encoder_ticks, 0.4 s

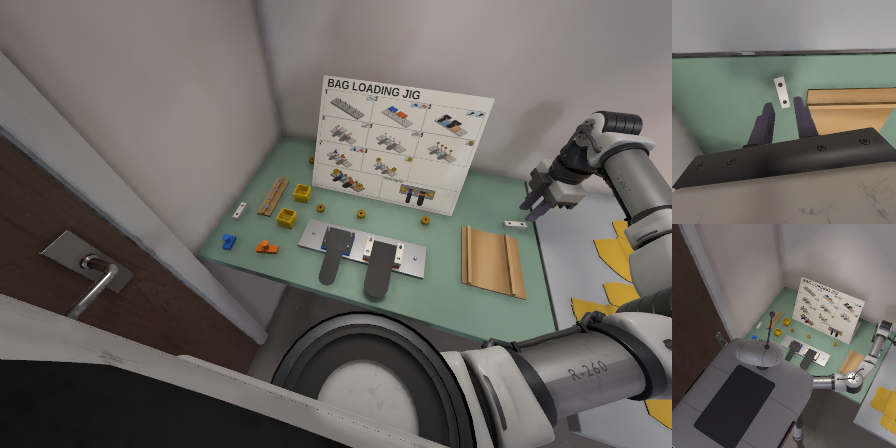R joints 69 94 -90 72 -86 93 -99, 757 -342 889, -2 1 -100, -98 -20 1, 28. Torso joints 593. Base. Camera 241 20 1375, 57 16 -81, 27 -96 0
2836,3119,1029,2863,1071,3102,924,28,593,0,0,2048

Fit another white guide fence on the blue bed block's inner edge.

2838,3081,1003,2871,1044,3059,927,28,593,0,0,2048
